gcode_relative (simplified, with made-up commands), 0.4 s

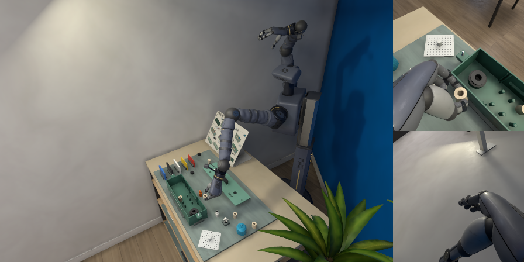R 222 8 826, 68 7 -73, 59 54 60, 96, tips 15 -12 123, 21 106 124, 4 106 125, -13 107 122, -28 104 102. L 308 798 127, 60 9 -80, 50 -82 28, 9, tips 15 -32 124, 16 -65 125, 7 -45 62, -10 -42 56, -22 -42 51. Base. Camera -243 1629 1219, 47 -70 -53, -86 -51 -10

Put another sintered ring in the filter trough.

T2 G91 G1 X83.8 Y41.5 Z0.4 A8.7 B7.4 C-0.1 S0.0
